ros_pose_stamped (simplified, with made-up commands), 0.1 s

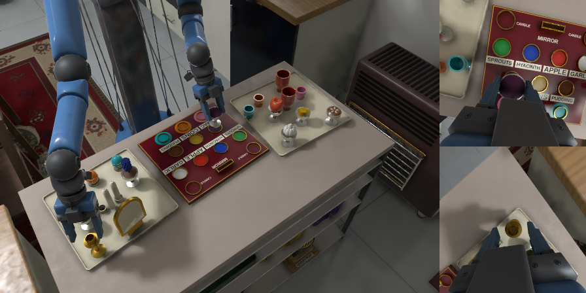R 634 -533 120, 30 -17 -94, -50 -87 0, 61. L 470 31 93, 35 -1 -94, 0 -100 0, 51. Base. Camera 1229 -521 1029, -51 38 -77, 62 78 -2
right_pose: {position: {x: 0.6340, y: -0.5331, z: 0.1200}, orientation: {x: 0.951, y: -0.255, z: 0.168, w: 0.045}}
right_gripper: {position: 0.0610}
left_pose: {position: {x: 0.4704, y: 0.0307, z: 0.0929}, orientation: {x: 0.984, y: -0.002, z: 0.176, w: 0.002}}
left_gripper: {position: 0.0513}
base: {forward: 0.0000, left: 0.0000, turn_left: 0.000}

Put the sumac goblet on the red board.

right_pose: {position: {x: 0.6340, y: -0.5330, z: 0.1200}, orientation: {x: 0.953, y: -0.249, z: 0.168, w: 0.044}}
left_pose: {position: {x: 0.4709, y: 0.0304, z: 0.0925}, orientation: {x: 0.984, y: -0.002, z: 0.176, w: 0.002}}
left_gripper: {position: 0.0470}
base: {forward: -0.0001, left: 0.0000, turn_left: 0.000}
